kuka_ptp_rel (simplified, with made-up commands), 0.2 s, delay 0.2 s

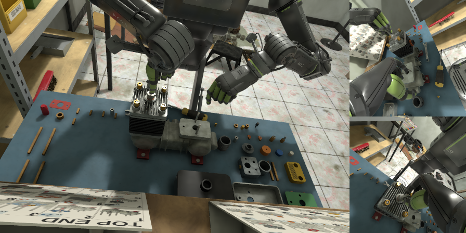R joints 97 26 -103 78 126 -106 -130, 429 -146 250, 0 0 -100, -100 -5 0, 0, tips 15 36 124, 16 57 126, 6 43 72, -10 40 64, -21 40 58. L joints 40 40 -46 124 67 -77 -8, 370 74 182, 0 0 -100, -31 95 0, 39, tips 15 -10 124, 15 -84 125, 7 -43 74, -10 -40 66, -21 -39 60. Torso joints 455. Base. Camera 892 -154 662, -66 13 -74, -1 98 18

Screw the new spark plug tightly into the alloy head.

R: PTP_REL {A1 0.71, A2 6.02, A3 -0.56, A4 4.63, A5 2.53, A6 10.83, A7 14.95}
R: SET_middle({middle_x 0.0, middle_y 0.0, middle_z -0.9})
R: SET_ring({ring_x 0.0, ring_y 0.0, ring_z -0.9})
R: SET_little({little_x -0.2, little_y 0.5, little_z -1.2})
L: PTP_REL {A1 0.05, A2 -0.02, A3 0.02, A4 -0.03, A5 0.05, A6 -0.04, A7 0.00}
